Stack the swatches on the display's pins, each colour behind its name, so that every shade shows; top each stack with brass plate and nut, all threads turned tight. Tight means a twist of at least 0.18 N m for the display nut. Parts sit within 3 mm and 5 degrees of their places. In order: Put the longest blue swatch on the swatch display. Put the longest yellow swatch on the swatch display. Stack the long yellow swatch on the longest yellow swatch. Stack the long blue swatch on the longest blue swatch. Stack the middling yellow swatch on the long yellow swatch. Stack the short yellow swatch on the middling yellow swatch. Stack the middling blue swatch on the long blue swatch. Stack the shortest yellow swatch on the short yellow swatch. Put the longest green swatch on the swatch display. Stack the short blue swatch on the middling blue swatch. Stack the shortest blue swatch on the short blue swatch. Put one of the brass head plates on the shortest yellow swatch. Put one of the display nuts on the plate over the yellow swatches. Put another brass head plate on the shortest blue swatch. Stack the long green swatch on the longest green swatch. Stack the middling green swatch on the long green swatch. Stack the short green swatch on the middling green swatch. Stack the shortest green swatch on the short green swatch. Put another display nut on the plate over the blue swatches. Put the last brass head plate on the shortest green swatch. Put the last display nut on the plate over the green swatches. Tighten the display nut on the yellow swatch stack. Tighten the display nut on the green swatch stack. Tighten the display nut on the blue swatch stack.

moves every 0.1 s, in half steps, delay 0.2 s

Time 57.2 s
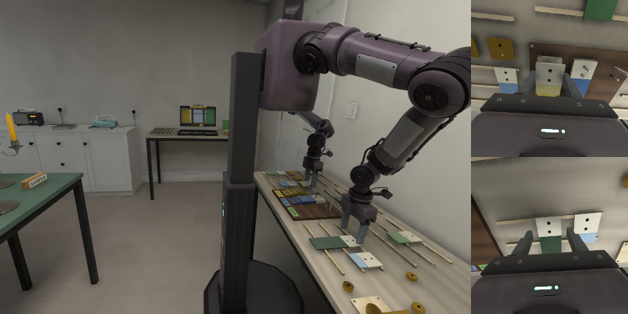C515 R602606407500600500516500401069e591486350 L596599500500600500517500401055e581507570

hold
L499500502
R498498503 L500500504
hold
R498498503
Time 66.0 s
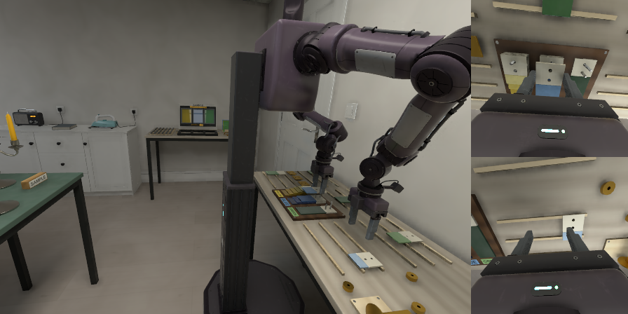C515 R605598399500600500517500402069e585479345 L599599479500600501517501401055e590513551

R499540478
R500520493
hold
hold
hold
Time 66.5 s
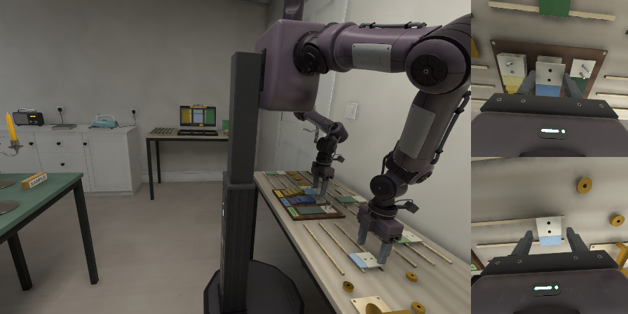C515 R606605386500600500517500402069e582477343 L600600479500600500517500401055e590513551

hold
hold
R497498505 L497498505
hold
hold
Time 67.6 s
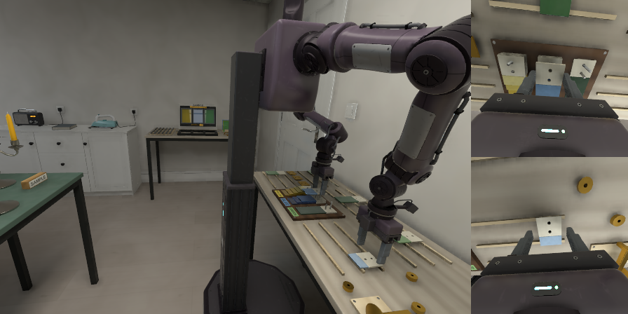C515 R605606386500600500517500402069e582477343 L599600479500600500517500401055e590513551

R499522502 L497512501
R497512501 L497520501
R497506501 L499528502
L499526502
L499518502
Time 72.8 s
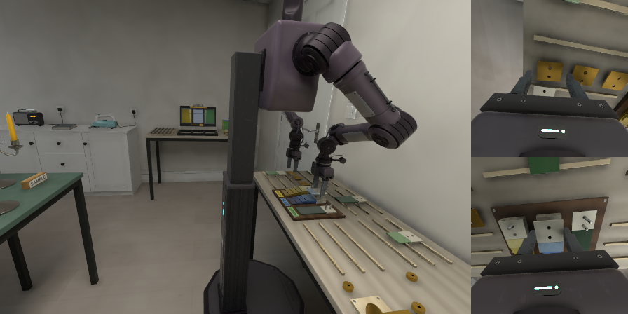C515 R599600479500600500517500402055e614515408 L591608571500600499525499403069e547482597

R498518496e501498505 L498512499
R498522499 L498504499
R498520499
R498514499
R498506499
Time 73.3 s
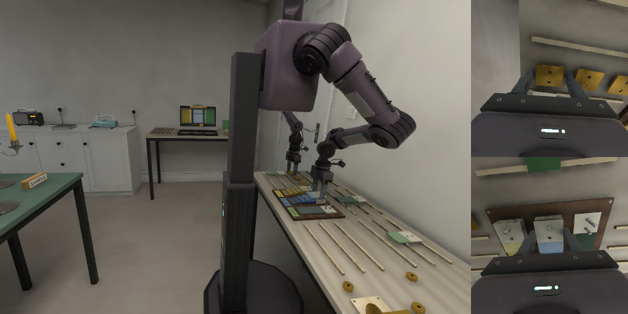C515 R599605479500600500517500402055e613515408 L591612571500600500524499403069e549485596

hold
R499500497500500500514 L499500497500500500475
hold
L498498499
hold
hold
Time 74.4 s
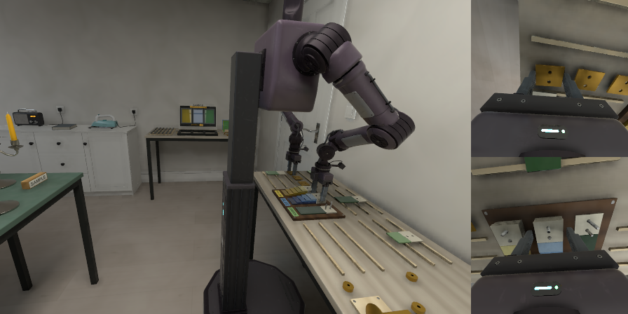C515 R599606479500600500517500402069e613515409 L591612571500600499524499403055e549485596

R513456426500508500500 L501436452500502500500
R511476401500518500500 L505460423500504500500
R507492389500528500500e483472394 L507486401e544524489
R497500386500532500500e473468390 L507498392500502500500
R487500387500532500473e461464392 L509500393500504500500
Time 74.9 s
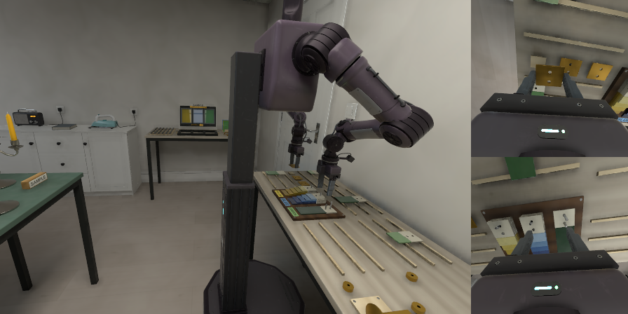C515 R601594465500600500510500401069e614511393 L592598561500600500523500403055e547480597

R478500390500532500500e450460394 L505502395
R472500392500532500500e440450398 L505500395500502500500
R471500391500534500500e433440403 L506500394500504500500
R471500391500534500500e430430411 L508500395
R471502391500532500500 L508500395500502500500
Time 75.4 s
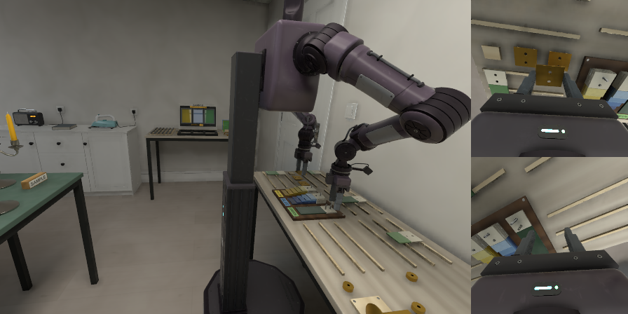C515 R598594435500600500480500402054e601500363 L594598532500600500520500402055e563492590

R471500391500532500500 L507500396500504500500
R471498391500532500500 L505500414
R470500392501532498500 L504500437
R470500395501532498500 L499504467
R470498395500532500500 L498506492
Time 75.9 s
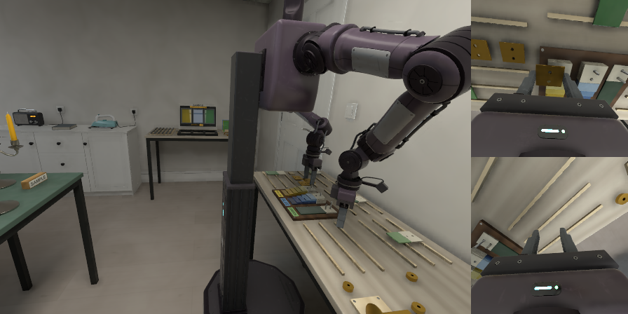C515 R590594405500600500450500413042e581478343 L597599504500600500517500402055e579505573

R470498395500534500500 L498504503
R470502395498534499500
R473512399498530499500
R475526410500524500500
R483544443500514500500
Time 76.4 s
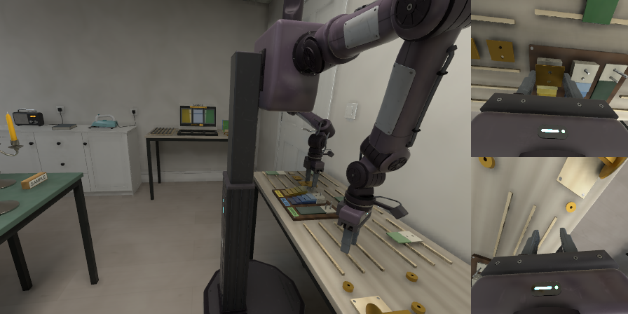C515 R582595375500600500426500433042e568459339 L597600500500600500517500402055e581508570

R492554479500506500500
R498536496
hold
R496498502
hold
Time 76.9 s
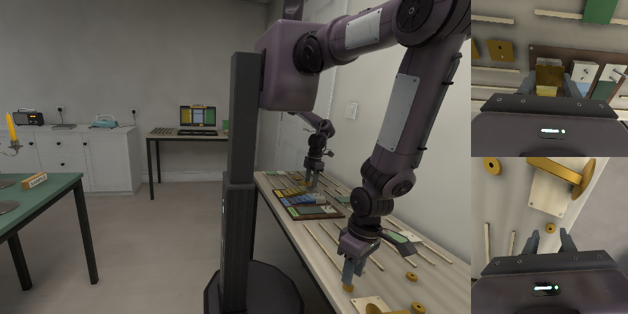C515 R579605361500600500418500443042e570463339 L597600500500600500517500402055e581508570

hold
hold
L499500502
R500498504 L498500503
hold
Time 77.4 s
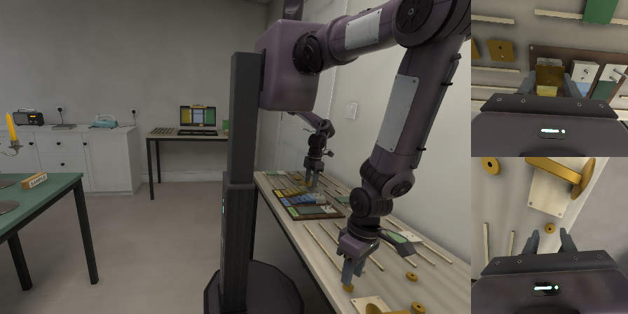C515 R578605361500600500418500443042e570463339 L597600500500600500517500401055e581508570

hold
hold
R495518501 L496500502
R493534503 L496504502
R495534504 L497508501
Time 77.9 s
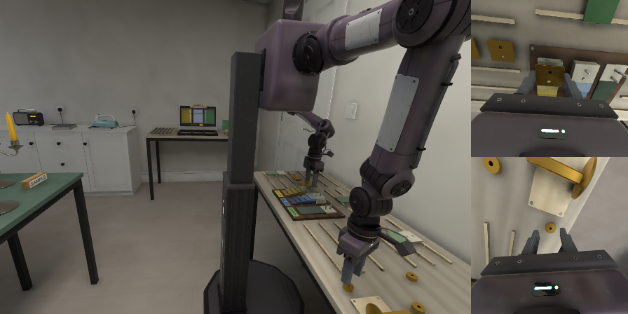C515 R579605362500600500418500443042e570463339 L597600500500600500517500402055e581507570

R497526501 L499512502
R497516501 L499520502
R497506501 L496524502
L496514502
L497504501
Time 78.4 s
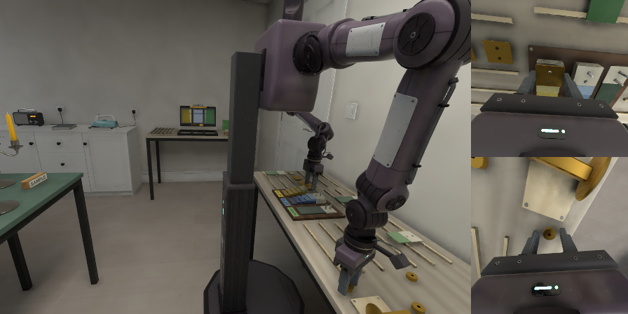C515 R578613362500600500418500443042e573470340 L597604500500600500517500401055e580509569

hold
R499498502500500500471 L497500501500500500514
hold
hold
hold
hold
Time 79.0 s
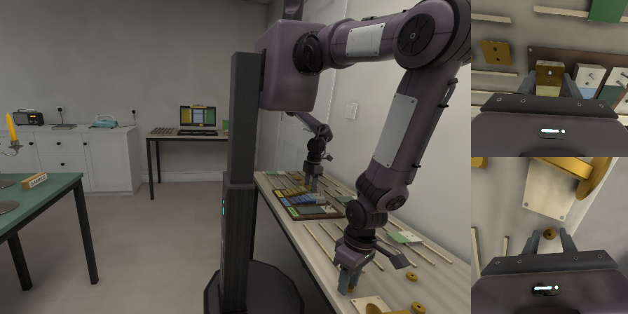C515 R578613362500600500418500443042e573471340 L597605500500600500517500401057e580509569

hold
hold
hold
R497494501500500500490 L498494503e506492501
R497472501 L497474512e504484512
R500444504 L496456526e496476526
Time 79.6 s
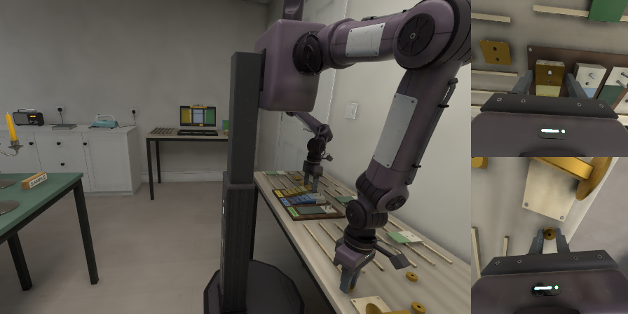C515 R578613362500600500418500443023e573471340 L596605500500600500517500402069e580509569

R502428515 L495462558e477466549
R505428534500498500500 L494480590e456456565
R513450567500488500500 L495492605e444452569
R523478593500478500500 L495498607e439450561
R526494603498474499500 L495500607e437450553
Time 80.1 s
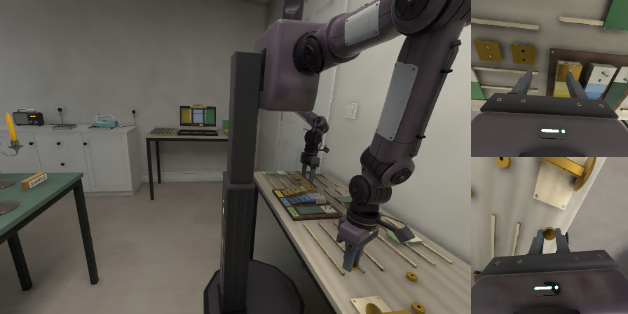C515 R579598367500600500419500442023e568459339 L596597515500600500517500402069e575501579

R526500603500474500500 L496500606e440450545
R525500604500472500500 L495508605
R525498604500472500500 L494516597
R524498606500472500500e559576529 L494532567
R525500604500472500500 L496544533
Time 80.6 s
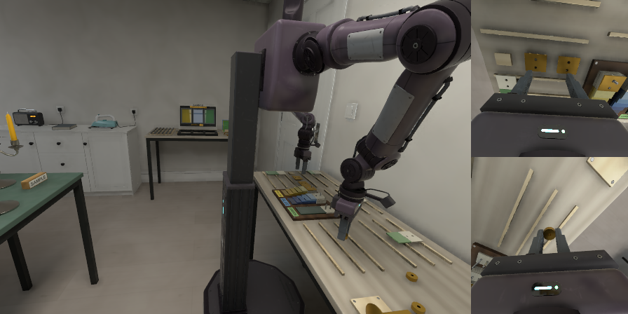C515 R587596396500600500436500423023e575471340 L595599544500600500517500401069e558488593

R528500604500472500500 L498532511
R526500603500472500500 L499510502
R526498603500472500500
R524498603500472500500e551580582
R523498605500472500500e530586589
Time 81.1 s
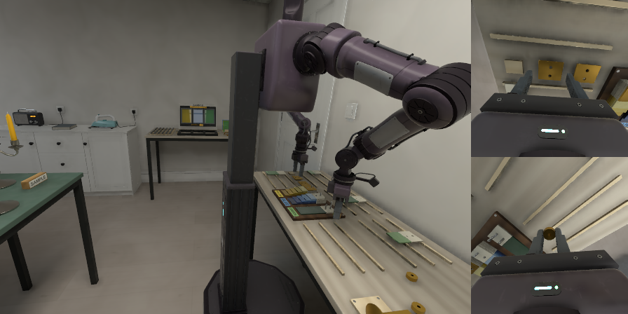C515 R595596424500600500459500409023e592492353 L595606551500600500517500401069e555488594

R520500606500472500500e523580596
R516500604500472500500e529562602
R514500604500472500500
R508500606500472500500
R500500608500472500500
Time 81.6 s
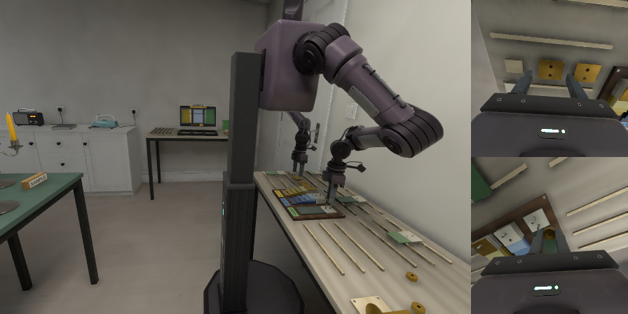C515 R601597454500600500485500401023e602513377 L595606551500600500517500402069e555488594

R494500606501472498500e525512613
R489500606501474498500e531492615
R489500606501478498500e523488612
R489500603500482500500e505492606
R487500586500490500500e494496587
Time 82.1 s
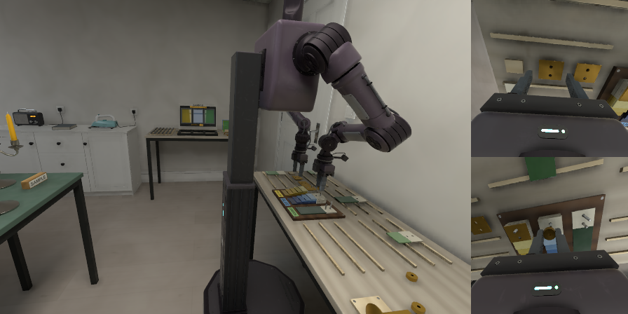C515 R601597484500600500511500401023e611517408 L595606552500600500517500402069e555488594

R491498565 L499498497
R495502532
R498504508
R499504497
hold
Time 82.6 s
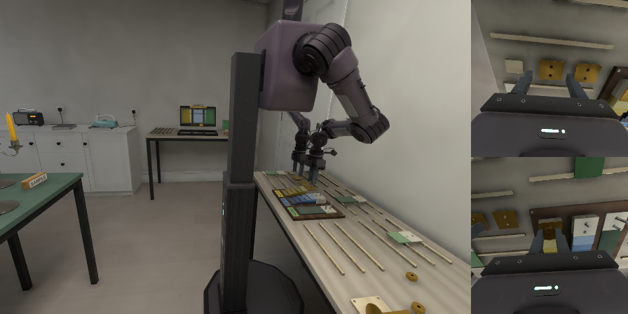C515 R599598502500600499517499401023e610516430 L595606552500600500517500402069e555488594

hold
hold
hold
hold
R499498495 L498498496
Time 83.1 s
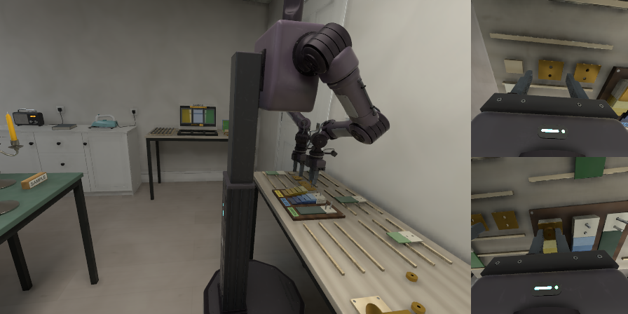C515 R599598501500600500517499401023e610516430 L595606551500600500517500401069e555488594

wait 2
L499498497
hold
L499500497
R497500498 L500512496
R495504497 L502524497
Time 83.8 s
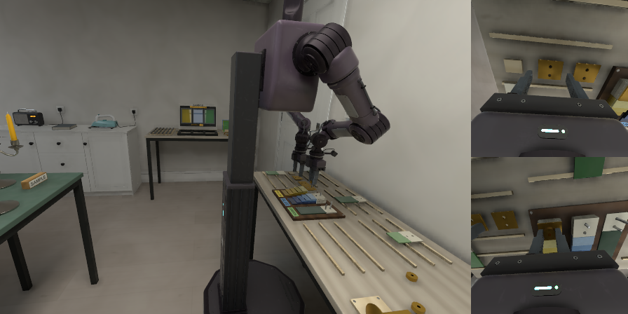C515 R599598501500600500517500401023e610516429 L595606551500600500517500402069e555488594

R496508495 L501526498
R498510496 L499518497
R499514497 L499512497
R498514499 L498506499
R497508498
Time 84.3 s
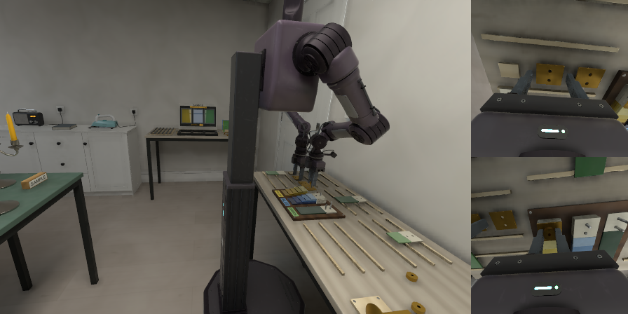C515 R599600501500600500517499401023e609517429 L595611551500600500517500402069e557491592

hold
hold
L498498499500500500475
hold
hold
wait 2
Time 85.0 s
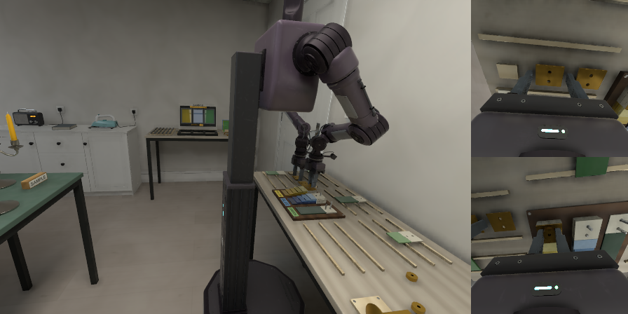C515 R599602501500600500517499401023e609517429 L595612551500600500517500401069e557492592

hold
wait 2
R497502498502500501519
hold
R497502498500500500500
hold
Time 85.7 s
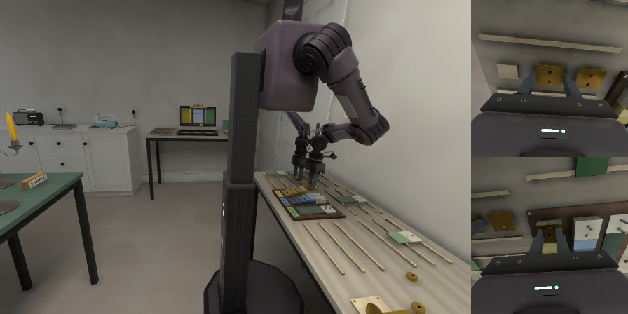C515 R599602501500600500517500401023e609517429 L595612551500600500517500401055e557491592

hold
hold
hold
hold
R509488496500500500527 L499484497
R526472492 L499458497
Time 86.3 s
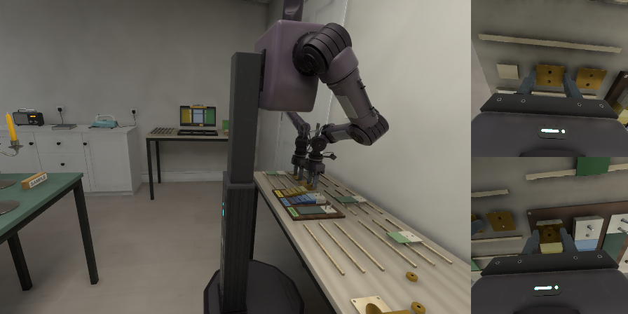C515 R599603501500600500517500401042e609517429 L595612551500600500517500401055e557492592

R553470486 L499438486
R584484478 L500434462e506480506
R603494474 L505448435e527500493
R610498473 L506476410e550526476
R609498475 L507494396
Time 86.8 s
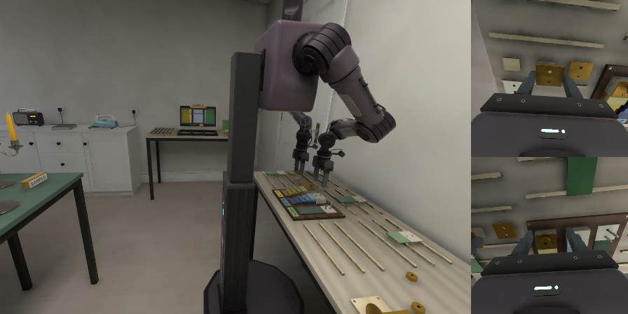C515 R610598498500600500517500401069e613514426 L595601547500600500517500402055e556487594

R607498474 L507500392
R604500475 L506500391
R602506475 L505500393
R582520480501498498500 L505500393e564544429
R551540486 L507500392e562540421
